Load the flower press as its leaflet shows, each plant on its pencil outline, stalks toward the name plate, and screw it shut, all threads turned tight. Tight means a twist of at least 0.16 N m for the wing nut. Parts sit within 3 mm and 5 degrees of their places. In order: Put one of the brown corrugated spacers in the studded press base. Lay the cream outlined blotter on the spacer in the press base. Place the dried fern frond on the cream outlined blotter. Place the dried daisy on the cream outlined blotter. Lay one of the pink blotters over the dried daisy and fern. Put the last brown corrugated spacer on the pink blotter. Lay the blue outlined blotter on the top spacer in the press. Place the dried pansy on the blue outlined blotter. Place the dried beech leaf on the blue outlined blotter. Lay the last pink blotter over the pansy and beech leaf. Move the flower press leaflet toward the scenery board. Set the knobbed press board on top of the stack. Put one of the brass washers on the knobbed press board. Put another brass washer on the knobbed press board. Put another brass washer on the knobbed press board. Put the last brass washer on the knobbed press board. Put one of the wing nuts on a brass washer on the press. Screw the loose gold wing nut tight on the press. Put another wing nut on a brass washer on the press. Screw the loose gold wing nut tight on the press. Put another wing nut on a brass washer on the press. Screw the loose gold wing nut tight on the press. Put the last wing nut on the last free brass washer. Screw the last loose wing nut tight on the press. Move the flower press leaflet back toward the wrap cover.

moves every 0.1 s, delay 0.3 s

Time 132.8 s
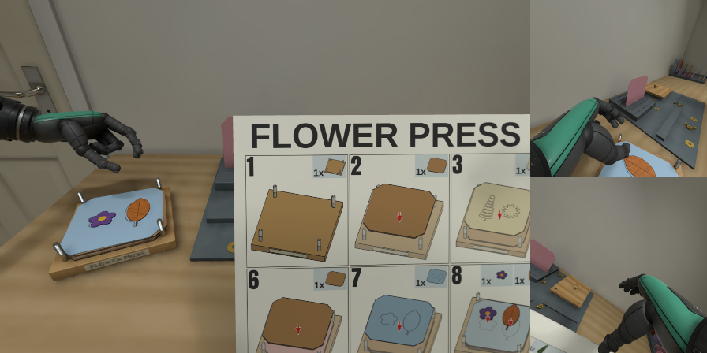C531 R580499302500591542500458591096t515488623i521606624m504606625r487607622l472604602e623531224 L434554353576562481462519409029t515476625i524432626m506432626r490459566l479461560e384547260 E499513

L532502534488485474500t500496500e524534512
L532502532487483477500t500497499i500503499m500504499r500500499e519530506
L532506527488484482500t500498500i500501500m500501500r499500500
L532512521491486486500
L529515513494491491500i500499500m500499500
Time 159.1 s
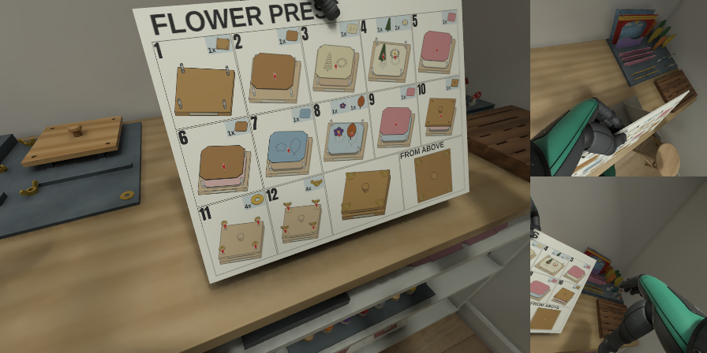C538 R585496297503591542505458591096t515488623i521606624m504606625r487607622l472604602e623527217 L514512335573557462505440420000t515460624i522447625m504448626r488450622l473451609e423510283 E503520

hold
L499504500498498500500
L499509501497496501500i498511496
L499512501497496502500
L500510500498497502500
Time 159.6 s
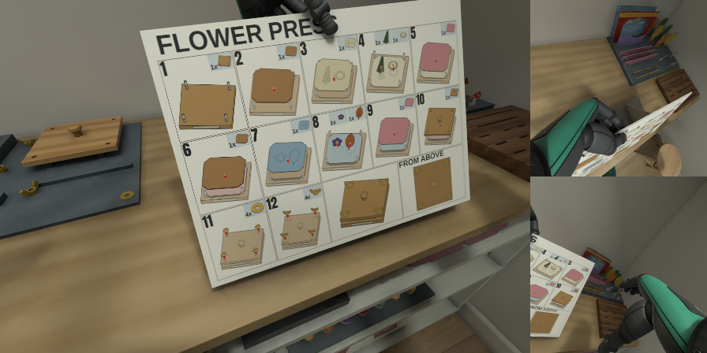C538 R585496297503591542505458591096t515488623i521606624m504606625r487607622l472604602e623527217 L514514335573557462505440420000t515460624i523447625m504448626r488450622l473451609e422510283 E503520

L500509499498498501500
L500507499
hold
L500503500
Le501498500
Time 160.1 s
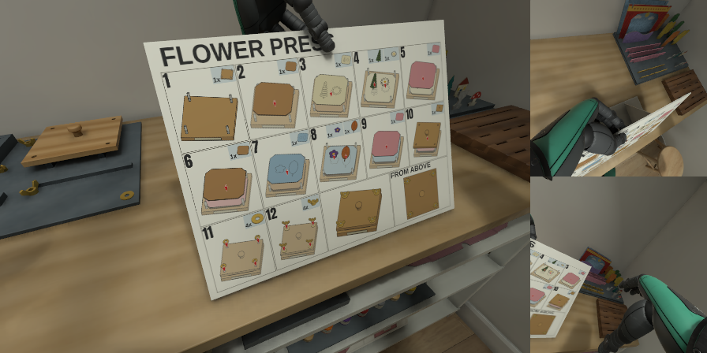C538 R585496297503591542505458591096t515488623i521606624m504606625r487607622l472604602e623527217 L514519335574557464511438423000t515461624i522447626m504448626r488450622l473451609e421512283 E503520

hold
hold
hold
L500503500500500501500t500486495i499505498m500503499r500502499
Lt500499500i500500501m500501500r500500501
